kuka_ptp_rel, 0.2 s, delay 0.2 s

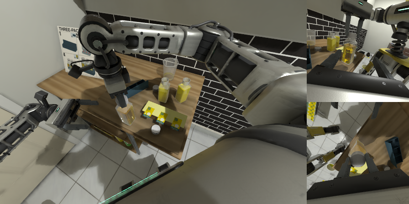R joints 85 20 -79 106 -92 100 -5, 376 -21 205, 0 0 -100, 100 2 0, 42. L joints 44 40 -58 72 -32 90 -101, 397 107 157, -43 -90 0, -90 43 0, 95. Torso joints 412. Base. Head -24 52. Camera 109 -30 498, 56 -25 -79, -41 -91 0

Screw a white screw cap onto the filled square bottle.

R: PTP_REL {A1 0.37, A2 0.29, A3 -0.39, A4 2.92, A5 0.57, A6 -0.41, A7 -21.97}
R: GRIP(31.7)
L: PTP_REL {A1 0.48, A2 -0.73, A3 -0.52, A4 -0.58, A5 -0.68, A6 0.58, A7 -0.05}
SET_torso({t1 2.6})
